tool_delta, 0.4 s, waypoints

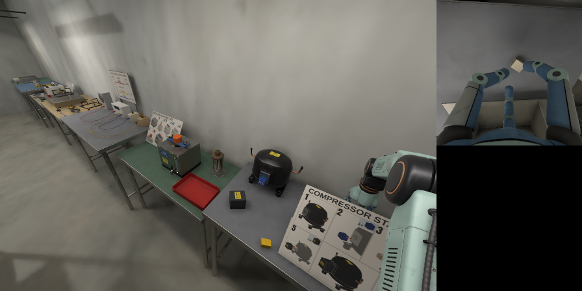R 615 630 419, 9 100 0, 41 -4 -91, 37, tips 0 -8 147, 31 18 147, -31 18 147. Base. Camera 699, 0 55 84, 100 0 0

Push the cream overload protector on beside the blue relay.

R507504510499499512499i500500500m500500500 B500500500
